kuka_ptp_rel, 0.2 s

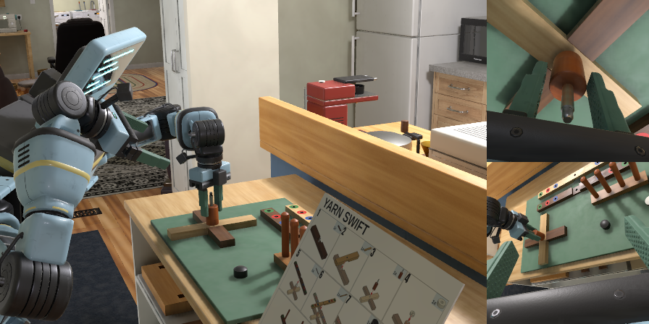R joints 116 56 -21 129 -79 88 59, 397 -198 366, 60 63 -50, 48 -78 -41, 110. L joints 130 52 -88 117 -81 95 -151, 453 229 74, -1 0 -100, 60 80 -1, 42. Torso joints 347. Base. Camera 664 -1414 682, -7 96 -28, 100 6 -3

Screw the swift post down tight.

R: PTP_REL {A1 -0.31, A2 0.11, A3 0.03, A4 0.17, A5 -0.06, A6 -0.15, A7 -0.02}
L: PTP_REL {A1 0.43, A2 0.09, A3 -0.85, A4 0.11, A5 -0.01, A6 -0.59, A7 25.26}
SET_torso({t1 1.2})
